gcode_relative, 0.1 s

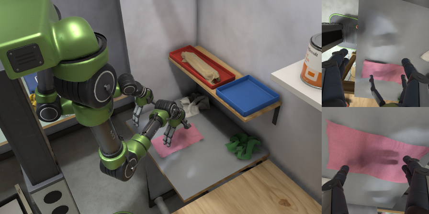R 480 18 940, -1 6 -100, -95 -30 -1, 124, tips 0 -72 146, 12 70 147, -12 70 147. L 399 148 1001, 2 -8 -100, 99 11 1, 124, tips 0 72 146, 12 -70 147, -12 -70 147. Base. Camera -50 -884 1997, 35 68 -64, 86 -50 -7

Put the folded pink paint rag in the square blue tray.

T1 G91 G1 X-0.2 Y-2.1 Z0.5 A0.4 B0.0 C-0.8 S103.2
T1 M100 (thumb) 0.0 2.6 0.2
T1 M100 (index) 0.0 -2.8 0.3
T1 M100 (middle) 0.0 -2.8 0.3
T2 G91 G1 X3.8 Y-3.7 Z-2.4 A-0.4 B0.1 C-0.2 S104.7
T2 M100 (thumb) 0.0 -2.4 -0.5
T2 M100 (index) 0.0 2.6 -0.5
T2 M100 (middle) 0.0 2.7 -0.4
